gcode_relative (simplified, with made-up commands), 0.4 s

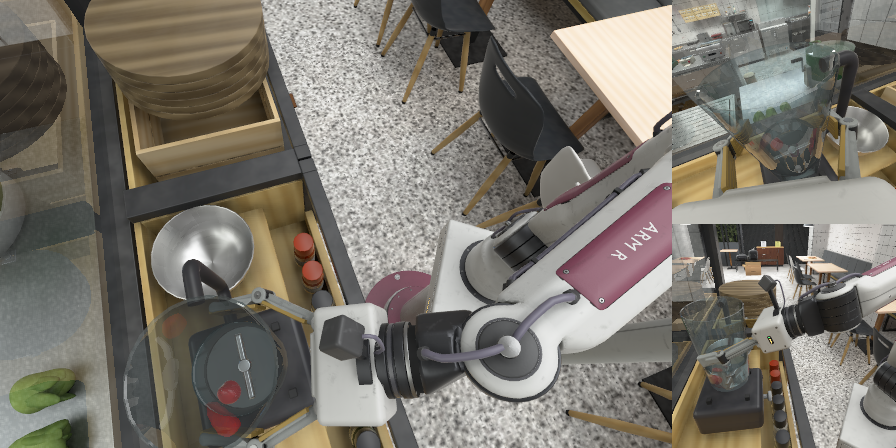R 460 367 1287, 87 31 -38, 35 -94 4, 111. Camera 362 340 1691, 7 -39 -92, -95 -29 5

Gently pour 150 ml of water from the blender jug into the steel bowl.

G91 G1 X12.4 Y-16.9 Z-2.8 A-7.9 B-1.7 C0.1 S102.4
